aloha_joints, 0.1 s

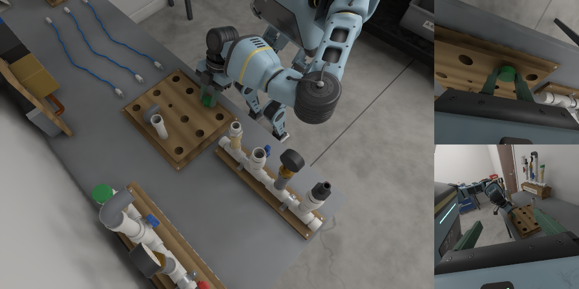R joints 53 42 17 127 -62 82 -22, 392 -231 1147, 20 96 -18, 98 -21 -1, 110. L joints 113 34 -93 123 -119 91 -81, 474 125 895, 39 8 -92, -18 98 0, 35. Torso joints 396. Base. Camera 754 592 1637, -24 -38 -89, -79 61 -5
[1.975, 0.601, -1.625, 2.145, -2.080, 1.594, -1.409, 0.32, 0.930, 0.727, 0.296, 2.212, -1.087, 1.424, -0.383, 1.00, 0.396, 0.000, 0.000, 0.000]

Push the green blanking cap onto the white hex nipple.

[2.034, 0.632, -1.571, 2.160, -1.994, 1.629, -1.447, 0.00, 0.931, 0.728, 0.295, 2.214, -1.088, 1.423, -0.382, 1.00, 0.396, 0.000, 0.000, 0.000]
